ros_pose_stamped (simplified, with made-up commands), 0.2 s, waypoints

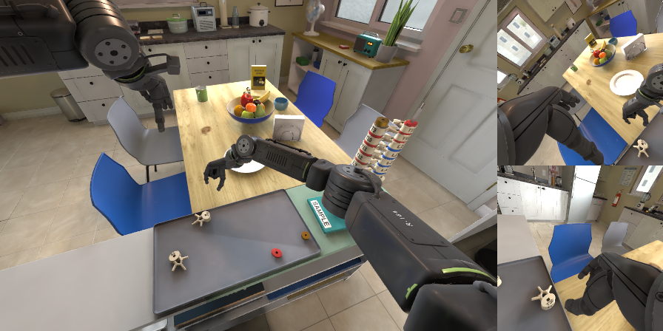R 591 50 142, -33 30 -90, 67 74 0, 26, tips 13 13 104, 12 66 106, 6 37 62, -8 33 56, -17 33 50. L 556 121 434, 0 0 -100, -100 0 0, 81, tips 13 10 103, 18 -89 104, 3 -90 105, -11 -90 102, -24 -88 86. Base. Head -8 44. Camera 136 -11 662, 71 -10 -70, -14 -99 0
right_pose: {position: {x: 0.5906, y: 0.0499, z: 0.1422}, orientation: {x: -0.350, y: -0.908, z: -0.081, w: 0.214}}
right_gripper: {position: 0.0260}
right_thumb: {thumb_x: 0.0126, thumb_y: 0.0126, thumb_z: 0.1044}
right_index: {index_x: 0.0124, index_y: 0.0657, index_z: 0.1055}
right_middle: {middle_x: 0.0057, middle_y: 0.0366, middle_z: 0.0618}
right_ring: {ring_x: -0.0081, ring_y: 0.0333, ring_z: 0.0558}
right_little: {little_x: -0.0174, little_y: 0.0330, little_z: 0.0504}
left_pose: {position: {x: 0.5557, y: 0.1207, z: 0.4344}, orientation: {x: 0.707, y: -0.707, z: -0.001, w: 0.000}}
left_gripper: {position: 0.0806}
left_thumb: {thumb_x: 0.0126, thumb_y: 0.0104, thumb_z: 0.1033}
left_index: {index_x: 0.0177, index_y: -0.0891, index_z: 0.1042}
left_middle: {middle_x: 0.0034, middle_y: -0.0896, middle_z: 0.1052}
left_ring: {ring_x: -0.0105, ring_y: -0.0901, ring_z: 0.1021}
left_little: {little_x: -0.0237, little_y: -0.0879, little_z: 0.0857}
base: {forward: 0.0000, left: 0.0000, turn_left: 0.000}
head: {pan: -0.139, tilt: 0.767}

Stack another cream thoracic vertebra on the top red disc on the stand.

right_pose: {position: {x: 0.5763, y: 0.0678, z: 0.0857}, orientation: {x: -0.318, y: -0.921, z: -0.074, w: 0.213}}
right_gripper: {position: 0.0259}
right_thumb: {thumb_x: 0.0127, thumb_y: 0.0124, thumb_z: 0.1043}
right_index: {index_x: 0.0125, index_y: 0.0651, index_z: 0.1053}
right_middle: {middle_x: 0.0057, middle_y: 0.0368, middle_z: 0.0610}
right_ring: {ring_x: -0.0082, ring_y: 0.0338, ring_z: 0.0553}
right_little: {little_x: -0.0172, little_y: 0.0331, little_z: 0.0505}
left_pose: {position: {x: 0.5556, y: 0.1209, z: 0.4344}, orientation: {x: 0.707, y: -0.707, z: 0.000, w: 0.000}}
base: {forward: 0.0003, left: 0.0008, turn_left: -0.001}
head: {pan: -0.141, tilt: 0.767}
